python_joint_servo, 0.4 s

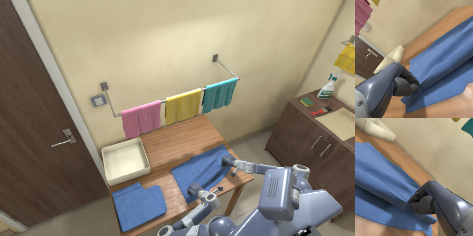R joints 63 61 -106 111 16 -50 56, 509 -155 836, 26 6 -96, 94 22 27, 0, tips 12 45 124, 22 49 125, 1 52 127, -13 47 121, -28 49 109. L joints 51 50 -114 121 -9 -91 86, 432 126 829, 27 5 -96, -94 -18 -27, 0, tips 15 -41 125, 21 -52 126, 4 -48 127, -12 -47 122, -28 -49 109. Torso joints 530. Base. Camera -81 491 2159, 63 -30 -72, -43 -90 0
right.servo_j([1.108, 1.057, -1.845, 1.941, 0.276, -0.879, 0.970])
right.gripper.move(0.000)
right.move_thumb(0.012, 0.045, 0.124)
right.move_index(0.022, 0.049, 0.125)
right.move_middle(0.001, 0.052, 0.127)
right.move_ring(-0.013, 0.047, 0.121)
right.move_little(-0.028, 0.049, 0.109)
left.servo_j([0.892, 0.867, -1.987, 2.114, -0.149, -1.587, 1.495])
left.gripper.move(0.000)
left.move_thumb(0.015, -0.041, 0.125)
left.move_index(0.021, -0.052, 0.126)
left.move_middle(0.004, -0.048, 0.127)
left.move_ring(-0.012, -0.047, 0.122)
left.move_little(-0.028, -0.049, 0.109)
torso.move(0.530)
base.move(0.000, 0.000, 0.000)

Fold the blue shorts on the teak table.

right.servo_j([1.185, 1.040, -1.913, 1.986, 0.203, -0.822, 0.980])
right.move_thumb(0.020, 0.080, 0.103)
right.move_index(0.018, 0.027, 0.115)
right.move_middle(0.005, 0.038, 0.119)
right.move_ring(-0.013, 0.047, 0.122)
right.move_little(-0.027, 0.050, 0.109)
left.servo_j([0.927, 0.872, -2.080, 2.145, -0.231, -1.580, 1.536])
left.move_thumb(0.020, -0.081, 0.103)
left.move_index(0.019, -0.029, 0.115)
left.move_middle(0.005, -0.036, 0.119)
left.move_ring(-0.012, -0.047, 0.121)
left.move_little(-0.028, -0.050, 0.109)
